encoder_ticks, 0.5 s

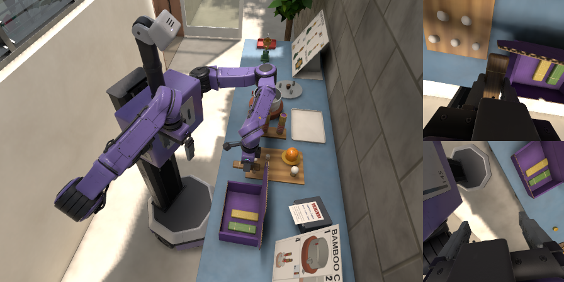R joints 137 55 97 127 12 -136 43, 260 -160 374, 0 0 -100, 100 0 0, 94. L joints 98 31 87 110 -48 -108 136, 425 50 146, 0 1 -100, 39 -92 -1, 33. Torso joints 727. Base. Camera 665 -524 1042, -38 52 -77, 84 55 -4
3602,2676,3156,3494,2187,497,2540,94,3165,2401,3037,3297,1501,814,3595,33,727,0,0,2048

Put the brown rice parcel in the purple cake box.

3596,2678,3159,3501,2179,504,2538,94,3107,2171,3042,3027,1446,832,3539,29,730,0,0,2048
